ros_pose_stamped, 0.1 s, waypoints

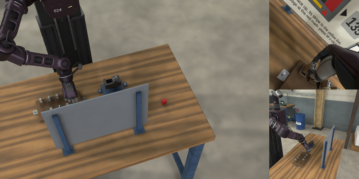R 486 -95 62, 0 0 -100, 100 -8 0, 7, tips 13 26 104, 14 53 105, 5 37 58, -8 33 52, -17 33 47. Base. Camera 1457 -175 1461, -54 21 -82, 39 92 -1
pose: {position: {x: 0.4856, y: -0.0948, z: 0.0617}, orientation: {x: -0.736, y: -0.677, z: -0.001, w: 0.000}}
gripper: {position: 0.0069}
thumb: {thumb_x: 0.0128, thumb_y: 0.0255, thumb_z: 0.1037}
index: {index_x: 0.0135, index_y: 0.0531, index_z: 0.1049}
middle: {middle_x: 0.0052, middle_y: 0.0369, middle_z: 0.0579}
ring: {ring_x: -0.0079, ring_y: 0.0334, ring_z: 0.0524}
little: {little_x: -0.0172, little_y: 0.0328, little_z: 0.0472}
base: {forward: 0.0000, left: 0.0000, turn_left: 0.000}

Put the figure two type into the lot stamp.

pose: {position: {x: 0.4808, y: -0.0720, z: 0.1095}, orientation: {x: -0.739, y: -0.674, z: -0.001, w: 0.000}}
gripper: {position: 0.0000}
thumb: {thumb_x: 0.0137, thumb_y: 0.0370, thumb_z: 0.0999}
index: {index_x: 0.0148, index_y: 0.0423, index_z: 0.1015}
middle: {middle_x: 0.0052, middle_y: 0.0369, middle_z: 0.0549}
ring: {ring_x: -0.0079, ring_y: 0.0335, ring_z: 0.0508}
little: {little_x: -0.0172, little_y: 0.0328, little_z: 0.0452}
base: {forward: -0.0001, left: 0.0001, turn_left: 0.000}
